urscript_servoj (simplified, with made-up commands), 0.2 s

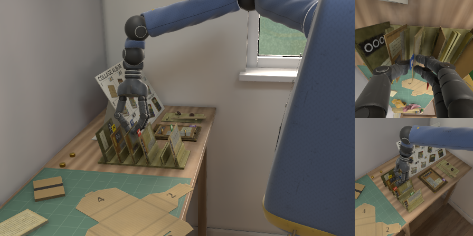R joints 102 41 -112 95 -65 24 -55, 789 -199 110, -14 30 -94, -93 -37 2, 2, tips 0 -12 177, 15 13 178, -15 11 178. Torso joints 672. Base. Camera -86 861 654, 51 -79 -35, -85 -53 -2
servoj([1.7850, 0.7128, -1.9585, 1.6510, -1.1384, 0.4274, -0.9673])
rq_move(252)
set_thumb([0.000, -0.012, 0.177])
set_index([0.015, 0.013, 0.178])
set_middle([-0.015, 0.011, 0.178])
set_torso([0.672])
set_base([0.000, 0.000, 0.0000])

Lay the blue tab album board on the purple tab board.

rq_move(255)
set_thumb([0.000, -0.009, 0.175])
set_index([0.015, 0.010, 0.177])
set_middle([-0.015, 0.006, 0.177])
set_base([0.000, 0.000, 0.0001])
